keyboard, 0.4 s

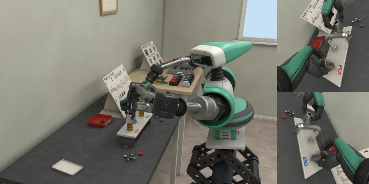R 36 653 1686, 0 100 0, -89 0 -45, 34, tips 15 21 124, 24 70 126, 6 71 125, -10 42 56, -22 41 51. L -28 652 1488, 1 100 0, 45 0 -89, 34, tips 15 -21 124, 25 -69 126, 6 -71 126, -10 -42 56, -22 -42 51. Base. Camera 812, 1 33 94, 100 -2 0

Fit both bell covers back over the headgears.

R> f35 x15 L> d1 f34 x15 thumb 2 0 0
